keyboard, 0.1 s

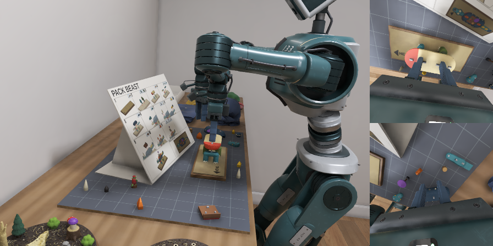R 93 373 1403, 2 100 -4, -52 5 85, 28. L 120 355 1104, 0 100 0, 14 1 99, 42. Base. Camera 461, 2 28 96, 100 -7 0

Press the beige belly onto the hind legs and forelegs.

R> a15 f3 w6 e9 L> a1 f1 x3
